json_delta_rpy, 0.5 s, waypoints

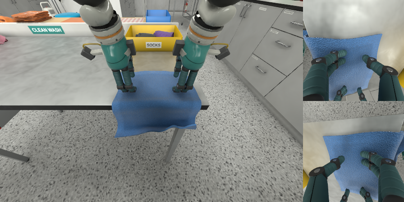R 469 -86 824, 26 10 -96, -97 0 -26, 39, tips 0 -31 146, 12 24 145, -12 27 146. L 469 68 824, 26 -11 -96, 97 0 26, 39, tips 0 30 145, 12 -24 145, -12 -27 146. Base. Head 0 48. Camera 186 0 1037, 67 0 -74, 0 -100 0

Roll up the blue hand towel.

{"right": {"position": {"x": -9.0, "y": 0.0, "z": -4.0}, "rotation": {"roll": 0.0, "pitch": 0.1, "yaw": 0.0}, "grip": 0.38, "thumb": {"thumb_x": 0.0, "thumb_y": -0.7, "thumb_z": 0.2}, "index": {"index_x": 0.0, "index_y": 13.6, "index_z": 3.1}, "middle": {"middle_x": 0.0, "middle_y": 5.0, "middle_z": 0.8}}, "left": {"position": {"x": -10.0, "y": 1.0, "z": -5.0}, "rotation": {"roll": 0.1, "pitch": 0.2, "yaw": 0.1}, "grip": 0.38, "thumb": {"thumb_x": 0.0, "thumb_y": 0.7, "thumb_z": 0.1}, "index": {"index_x": 0.0, "index_y": -13.9, "index_z": 2.9}, "middle": {"middle_x": 0.0, "middle_y": -4.0, "middle_z": 1.0}}, "base": {"forward": 0.1, "left": 0.1, "turn_left": 0.0}, "head": {"pan": -0.1, "tilt": 0.0}}
